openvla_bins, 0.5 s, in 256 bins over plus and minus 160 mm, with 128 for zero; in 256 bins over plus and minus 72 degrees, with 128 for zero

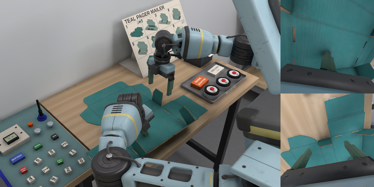R 83 -29 1213, -3 84 54, 64 44 -64, 104. L 19 155 1112, 26 59 77, 72 -65 26, 0. Base. Camera 824, 1 -79 -62

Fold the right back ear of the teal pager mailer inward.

131 159 147 128 128 128 242 128 128 128 128 128 128 0 128 128 128
